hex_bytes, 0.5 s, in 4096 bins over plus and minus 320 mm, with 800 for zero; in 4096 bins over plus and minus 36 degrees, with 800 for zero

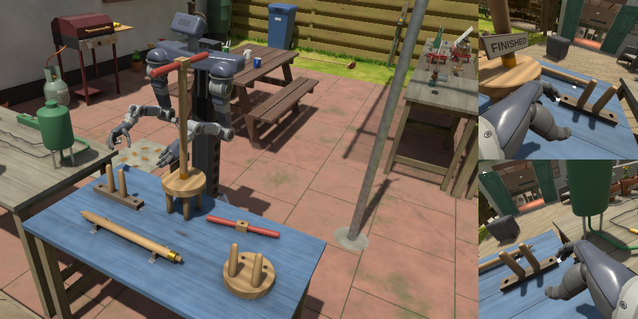R -552 930 1644, 29 62 -73, -92 -3 -39, 66, tips 15 6 125, 24 88 125, 7 88 125, -10 40 66, -22 39 59. L -327 931 1528, -73 67 -12, -13 4 99, 66, tips 15 -6 124, 23 -88 125, 6 -87 125, -10 -40 66, -21 -39 60. Base. Camera 1827, 3 51 86, 100 -7 0

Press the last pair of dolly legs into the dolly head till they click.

9509B59F08DB7C87AD4E38008008008008008008008008008008008008008008009666299CE78A8218054F1800800800800800800800800800800800800800800800800800800
